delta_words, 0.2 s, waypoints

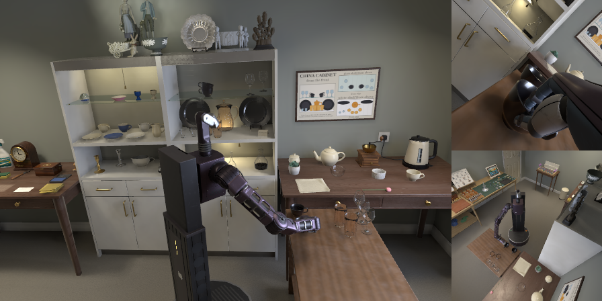R 378 1060 1526, -2 93 37, -4 -37 93, 0, tips 14 32 104, 18 43 106, 3 41 103, -10 43 102, -23 56 92. Base. Camera 1790, -2 35 94, 100 6 0

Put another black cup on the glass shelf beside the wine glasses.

R up 14 near 1t503529484i498479488m501495497r501496498l500499500 B500500500
